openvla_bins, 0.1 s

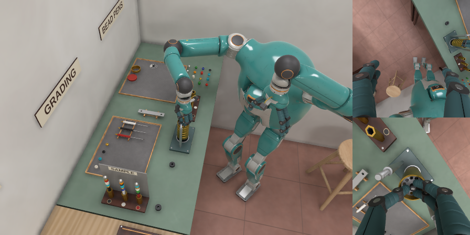R 32 19 1423, -2 66 75, 64 58 -50, 5, tips 0 -11 144, 12 11 145, -12 10 145. L 323 5 1036, -2 66 75, -65 -58 49, 126, tips 0 75 145, 12 -74 147, -12 -74 147. Base. Camera 1222, 2 -66 -75

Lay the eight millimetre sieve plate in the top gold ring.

128 124 123 128 128 128 18 128 128 128 128 129 128 128 128 128 128 128 128 128 128 128 255 128 128 128 128 128 128 128 128 128 128 128 128
